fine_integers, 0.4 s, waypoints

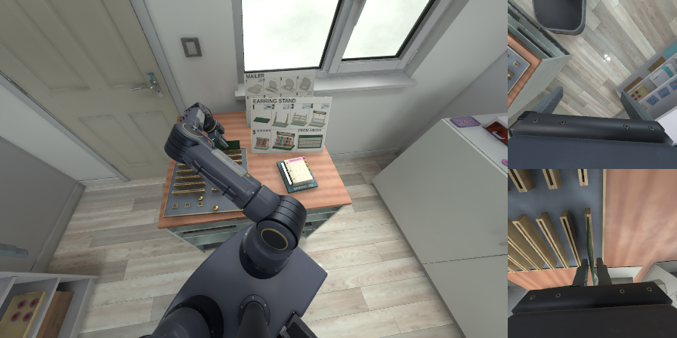R 556 -390 85, -28 -32 -90, 75 -66 -1, 16. L 471 358 301, 0 0 -100, 0 100 0, 110. Base. Head -46 56. Camera 23 -51 756, 39 -40 -83, -72 -69 0
55637,-38981,8538,26434,12052,-5964,1558,47128,35820,30052,-1,-31397,6,11000,0,0,0,-8030,9752

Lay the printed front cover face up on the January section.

55622,-39000,8296,26434,12064,-5943,0,47094,35831,30061,1,-31408,1,11000,16,2,5,-8020,9749
